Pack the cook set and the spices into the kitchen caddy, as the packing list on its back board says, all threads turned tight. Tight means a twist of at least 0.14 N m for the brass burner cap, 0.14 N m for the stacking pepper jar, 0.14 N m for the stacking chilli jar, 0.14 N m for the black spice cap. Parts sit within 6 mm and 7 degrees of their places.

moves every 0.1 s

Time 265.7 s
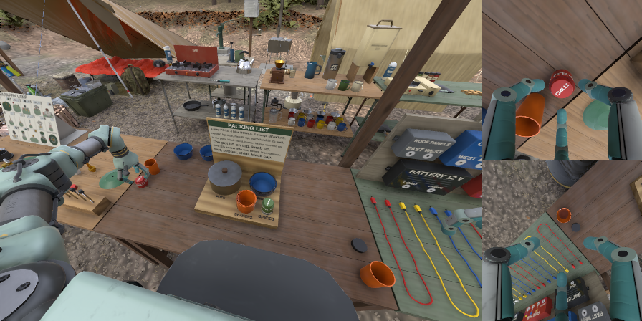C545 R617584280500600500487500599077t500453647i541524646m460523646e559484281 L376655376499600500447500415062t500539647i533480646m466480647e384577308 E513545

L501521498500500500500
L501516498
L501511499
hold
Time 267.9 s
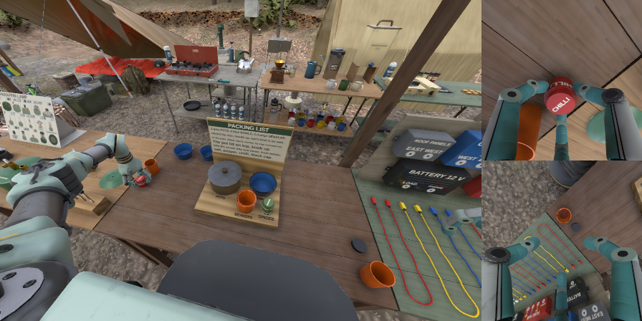C545 R617584280500600500487500599077t500453647i541524646m460523646e559484281 L376663376499600500447500415044t500529647i527484646m473484646e386581309 E513545

hold
L501492498
L502485498
L506474497500502500500
L513466496500505500500
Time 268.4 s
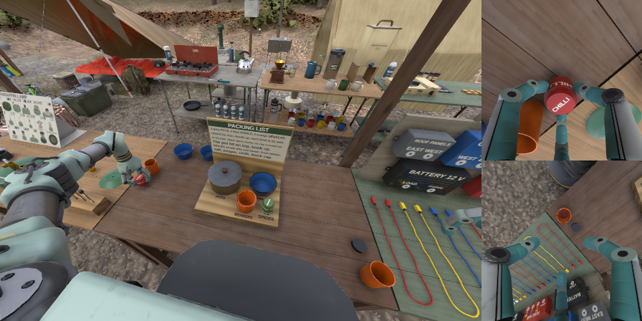C545 R617584280500600500487500599077t500453647i541524646m460523646e560484281 L377659376499600500446500416044t500529647i527484646m473484646e385578308 E513545

L527460492500508500500e485476491
L542458488500511500500
L555461485500514500500
L562466482500516500500
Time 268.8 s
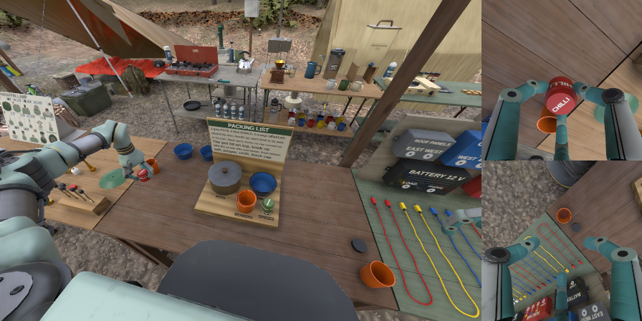C545 R617583280500600500487500599077t500453647i541524646m460523646e560484281 L389646373499600500437500423044t500529647i527484646m473484646e379570304 E513545

L566471482500518500500
L568475481499520499500
L569478481499521499500i488506496
L570481481499522499500
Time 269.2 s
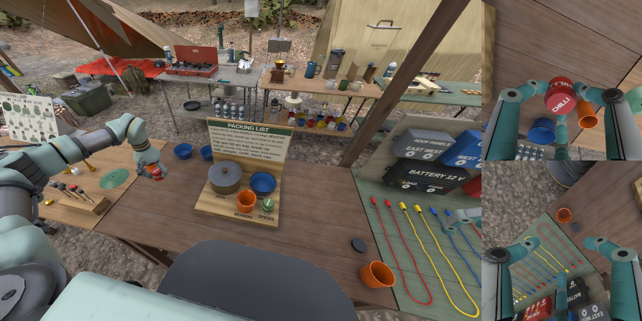C545 R617584280500600500487500599077t500453647i541524646m460523646e559484281 L411637367499600500421500439044t500529647i527484646m473484646e379568305 E513545

L570483481500522500500
L570485481500523500500
L570486481500523500500
L570488481500524500500
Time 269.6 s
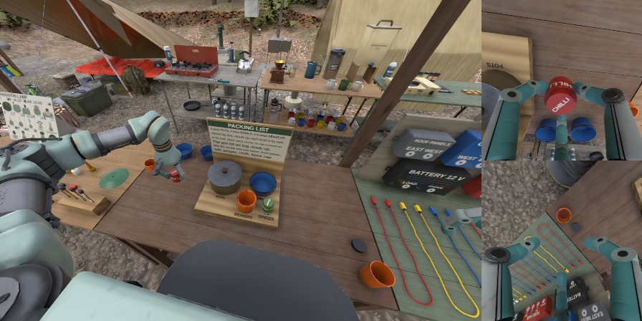C545 R616584280500600500487500599077t500453647i541524646m460523646e559484281 L432633362499600501409500459044t500528647i527484646m473484647e385567312 E513545

L570489481499524500500
L569490481499524500500e538499531
L570492481499524499500e544499532
L570493481500524499500e547498531
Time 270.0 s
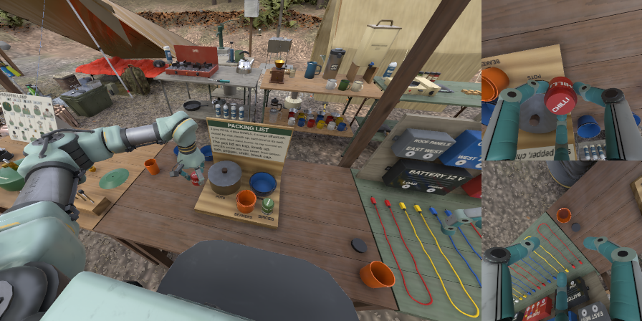C545 R616584280500600500487500599077t500453647i541524646m460523646e559484281 L456630356499600500401499487044t500528647i527484646m473484647e397567322 E513545

L571494481500523499500
L570495481500522500500
L571497481500522500500
L571499480500522500500
